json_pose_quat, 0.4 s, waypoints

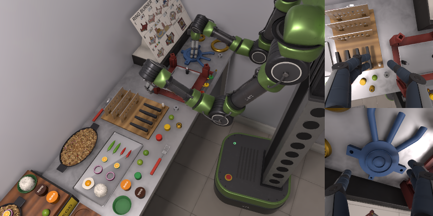R 513 -342 911, 14 5 -99, -30 95 0, 126, tips 0 -73 146, 12 72 146, -12 72 147. L 597 89 1021, 31 -14 -94, -45 -89 -2, 37, tips 0 28 145, 12 -27 146, -12 -27 147. Base. Camera 212 880 2011, 25 -54 -80, -95 -30 -9
{"right": {"position": [0.513, -0.342, 0.911], "rotation": [0.071, -0.151, 0.986, 0.013], "gripper": 0.126, "thumb": [0.000, -0.073, 0.146], "index": [0.012, 0.072, 0.146], "middle": [-0.012, 0.072, 0.147]}, "left": {"position": [0.597, 0.089, 1.021], "rotation": [0.031, 0.958, -0.229, 0.168], "gripper": 0.037, "thumb": [0.000, 0.028, 0.145], "index": [0.012, -0.027, 0.146], "middle": [-0.012, -0.027, 0.147]}, "base": [0.000, 0.000, 0.000]}

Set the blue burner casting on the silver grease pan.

{"right": {"position": [0.517, -0.341, 0.887], "rotation": [0.076, -0.181, 0.980, 0.011], "index": [0.012, 0.072, 0.147]}, "left": {"position": [0.512, 0.174, 1.026], "rotation": [0.010, 0.989, 0.146, 0.011], "gripper": 0.038}}
